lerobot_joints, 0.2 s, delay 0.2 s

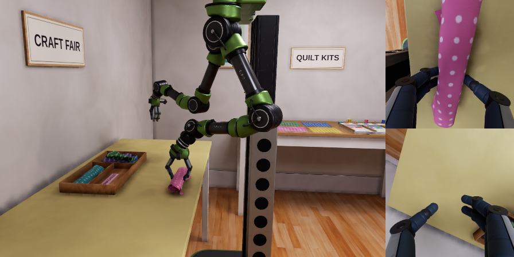R joints 39 18 94 -8 -70 -163, 517 -585 1001, 9 0 -100, -57 82 -5, 44, tips 0 -31 145, 12 30 147, -12 29 147. L joints -34 -38 120 -27 -50 -136, 263 144 845, 0 0 -100, 100 -3 0, 40, tips 0 32 145, 12 -25 147, -12 -26 147. Torso joints 728. Base. Camera 110 1533 1326, 7 -98 -18, -100 -7 1
{"right_j1.pos": 39.2, "right_j2.pos": 18.3, "right_j3.pos": 94.0, "right_j4.pos": -8.1, "right_j5.pos": -70.2, "right_j6.pos": -162.7, "right_grip.pos": 35, "right_thumb_x.pos": 0.0, "right_thumb_y.pos": -31.2, "right_thumb_z.pos": 145.5, "right_index_x.pos": 11.5, "right_index_y.pos": 30.0, "right_index_z.pos": 146.8, "right_middle_x.pos": -11.5, "right_middle_y.pos": 29.5, "right_middle_z.pos": 146.7, "left_j1.pos": -33.8, "left_j2.pos": -38.0, "left_j3.pos": 120.2, "left_j4.pos": -26.8, "left_j5.pos": -49.9, "left_j6.pos": -136.2, "left_grip.pos": 32, "left_thumb_x.pos": 0.0, "left_thumb_y.pos": 32.1, "left_thumb_z.pos": 145.2, "left_index_x.pos": 11.5, "left_index_y.pos": -24.8, "left_index_z.pos": 147.0, "left_middle_x.pos": -11.5, "left_middle_y.pos": -25.5, "left_middle_z.pos": 146.9, "t1.pos": 728.4, "forward.pos": 0.0, "left.pos": 0.0, "turn_left.pos": 0.0}

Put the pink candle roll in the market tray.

{"right_j1.pos": 39.2, "right_j2.pos": 18.3, "right_j3.pos": 94.0, "right_j4.pos": -8.1, "right_j5.pos": -70.2, "right_j6.pos": -162.7, "right_grip.pos": 35, "right_thumb_x.pos": 0.0, "right_thumb_y.pos": -31.8, "right_thumb_z.pos": 146.2, "right_index_x.pos": 11.5, "right_index_y.pos": 30.4, "right_index_z.pos": 146.8, "right_middle_x.pos": -11.5, "right_middle_y.pos": 29.8, "right_middle_z.pos": 146.7, "left_j1.pos": -33.6, "left_j2.pos": -38.4, "left_j3.pos": 123.4, "left_j4.pos": -25.6, "left_j5.pos": -52.4, "left_j6.pos": -138.1, "left_grip.pos": 20, "left_thumb_x.pos": 0.0, "left_thumb_y.pos": 20.6, "left_thumb_z.pos": 142.9, "left_index_x.pos": 11.5, "left_index_y.pos": -14.9, "left_index_z.pos": 144.1, "left_middle_x.pos": -11.5, "left_middle_y.pos": -16.8, "left_middle_z.pos": 144.7, "t1.pos": 728.5, "forward.pos": -0.1, "left.pos": -0.1, "turn_left.pos": 0.0}
